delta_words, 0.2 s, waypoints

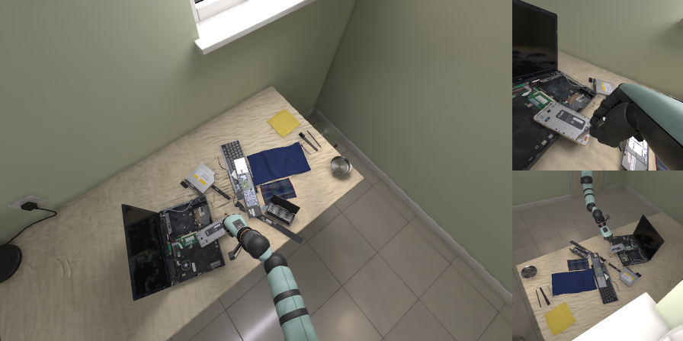R -122 897 96, -29 96 -6, -51 -10 85, 0, tips 15 39 123, 21 54 125, 5 51 124, -12 43 55, -28 40 51. Base. Camera 1777, 0 93 38, 100 0 0

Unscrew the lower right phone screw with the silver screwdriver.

R left 1 up 1 tipnear 3 cw 16 tipright 3t502514494i499488495m500496498r500499501l500500500
